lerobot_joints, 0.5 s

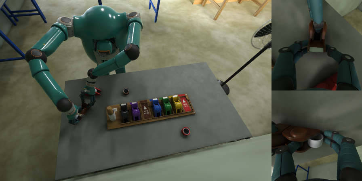R joints 101 47 -107 64 -69 71 -122, 573 -254 28, -6 -8 -99, 90 -44 -2, 49, tips 0 -39 145, 12 28 146, -12 27 146. L joints 106 14 -102 89 -136 48 -1, 486 -195 41, 54 -41 -73, -61 -80 0, 38, tips 0 27 145, 12 -28 146, -12 -28 146. Torso joints 473. Base. Camera 909 72 879, -49 11 -87, 18 98 3
{"right_j1.pos": 100.6, "right_j2.pos": 47.4, "right_j3.pos": -107.5, "right_j4.pos": 64.3, "right_j5.pos": -69.1, "right_j6.pos": 70.6, "right_j7.pos": -122.1, "right_grip.pos": 39, "right_thumb_x.pos": 0.0, "right_thumb_y.pos": -38.9, "right_thumb_z.pos": 145.4, "right_index_x.pos": 11.5, "right_index_y.pos": 27.8, "right_index_z.pos": 146.1, "right_middle_x.pos": -11.5, "right_middle_y.pos": 26.7, "right_middle_z.pos": 146.4, "left_j1.pos": 106.3, "left_j2.pos": 13.5, "left_j3.pos": -102.2, "left_j4.pos": 89.0, "left_j5.pos": -136.2, "left_j6.pos": 47.6, "left_j7.pos": -0.9, "left_grip.pos": 30, "left_thumb_x.pos": 0.0, "left_thumb_y.pos": 27.4, "left_thumb_z.pos": 144.8, "left_index_x.pos": 11.5, "left_index_y.pos": -27.9, "left_index_z.pos": 146.3, "left_middle_x.pos": -11.5, "left_middle_y.pos": -28.1, "left_middle_z.pos": 146.3, "t1.pos": 473.1, "forward.pos": 0.0, "left.pos": 0.0, "turn_left.pos": 0.0}

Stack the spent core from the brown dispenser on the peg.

{"right_j1.pos": 101.7, "right_j2.pos": 47.7, "right_j3.pos": -106.5, "right_j4.pos": 61.6, "right_j5.pos": -68.4, "right_j6.pos": 73.3, "right_j7.pos": -124.7, "right_grip.pos": 10, "right_thumb_x.pos": 0.0, "right_thumb_y.pos": -14.3, "right_thumb_z.pos": 140.4, "right_index_x.pos": 11.5, "right_index_y.pos": 11.4, "right_index_z.pos": 142.9, "right_middle_x.pos": -11.5, "right_middle_y.pos": 10.0, "right_middle_z.pos": 142.1, "left_j1.pos": 106.2, "left_j2.pos": 13.6, "left_j3.pos": -102.2, "left_j4.pos": 89.1, "left_j5.pos": -136.1, "left_j6.pos": 47.6, "left_j7.pos": -0.8, "left_grip.pos": 19, "left_thumb_x.pos": 0.0, "left_thumb_y.pos": 4.3, "left_thumb_z.pos": 136.7, "left_index_x.pos": 11.5, "left_index_y.pos": -8.3, "left_index_z.pos": 140.4, "left_middle_x.pos": -11.5, "left_middle_y.pos": -8.8, "left_middle_z.pos": 141.0, "t1.pos": 473.0, "forward.pos": 0.1, "left.pos": -0.2, "turn_left.pos": 0.0}
